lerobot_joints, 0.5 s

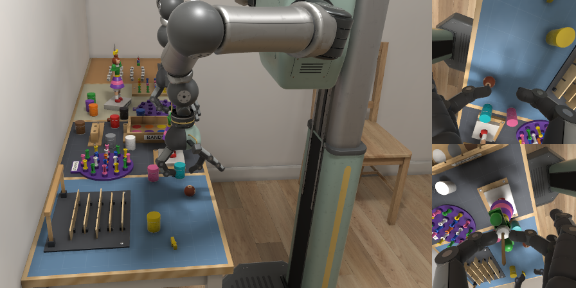R joints 109 28 -116 129 -64 4 23, 380 -98 171, -2 5 -100, -97 26 3, 15, tips 0 -18 129, 23 78 145, 0 14 131, -23 79 145. L joints 100 33 -122 128 -63 -9 15, 370 151 98, -1 -1 -100, 97 25 -1, 35, tips 0 27 129, 23 -103 129, 0 -26 130, -23 -100 132. Torso joints 785. Base. Camera 479 1218 723, -16 -88 -44, -99 16 5
{"right_j1.pos": 109.1, "right_j2.pos": 28.1, "right_j3.pos": -116.0, "right_j4.pos": 129.2, "right_j5.pos": -63.7, "right_j6.pos": 3.6, "right_j7.pos": 23.0, "right_grip.pos": 12, "right_thumb_x.pos": 0.0, "right_thumb_y.pos": -18.1, "right_thumb_z.pos": 129.0, "right_index_x.pos": 23.0, "right_index_y.pos": 77.6, "right_index_z.pos": 144.8, "right_middle_x.pos": 0.0, "right_middle_y.pos": 14.4, "right_middle_z.pos": 130.7, "right_ring_x.pos": -23.0, "right_ring_y.pos": 78.6, "right_ring_z.pos": 145.3, "left_j1.pos": 100.3, "left_j2.pos": 33.0, "left_j3.pos": -122.4, "left_j4.pos": 128.4, "left_j5.pos": -63.1, "left_j6.pos": -8.6, "left_j7.pos": 14.8, "left_grip.pos": 28, "left_thumb_x.pos": 0.0, "left_thumb_y.pos": 27.2, "left_thumb_z.pos": 128.9, "left_index_x.pos": 23.0, "left_index_y.pos": -103.1, "left_index_z.pos": 128.5, "left_middle_x.pos": 0.0, "left_middle_y.pos": -25.8, "left_middle_z.pos": 130.4, "left_ring_x.pos": -23.0, "left_ring_y.pos": -99.6, "left_ring_z.pos": 131.8, "t1.pos": 785.5, "forward.pos": 0.0, "left.pos": 0.0, "turn_left.pos": 0.0}

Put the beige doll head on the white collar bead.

{"right_j1.pos": 110.2, "right_j2.pos": 28.3, "right_j3.pos": -115.3, "right_j4.pos": 129.6, "right_j5.pos": -64.1, "right_j6.pos": 4.8, "right_j7.pos": 23.5, "right_grip.pos": 23, "right_thumb_x.pos": 0.0, "right_thumb_y.pos": -23.7, "right_thumb_z.pos": 129.1, "right_index_x.pos": 23.0, "right_index_y.pos": 94.8, "right_index_z.pos": 135.7, "right_middle_x.pos": 0.0, "right_middle_y.pos": 22.5, "right_middle_z.pos": 130.8, "right_ring_x.pos": -23.0, "right_ring_y.pos": 91.8, "right_ring_z.pos": 137.3, "left_j1.pos": 92.0, "left_j2.pos": 27.5, "left_j3.pos": -120.1, "left_j4.pos": 125.6, "left_j5.pos": -62.7, "left_j6.pos": -13.9, "left_j7.pos": 57.7, "left_grip.pos": 31, "left_thumb_x.pos": 0.0, "left_thumb_y.pos": 29.2, "left_thumb_z.pos": 128.9, "left_index_x.pos": 23.0, "left_index_y.pos": -103.6, "left_index_z.pos": 128.9, "left_middle_x.pos": 0.0, "left_middle_y.pos": -27.1, "left_middle_z.pos": 130.3, "left_ring_x.pos": -23.0, "left_ring_y.pos": -103.1, "left_ring_z.pos": 128.3, "t1.pos": 786.8, "forward.pos": 0.0, "left.pos": 0.1, "turn_left.pos": 0.0}
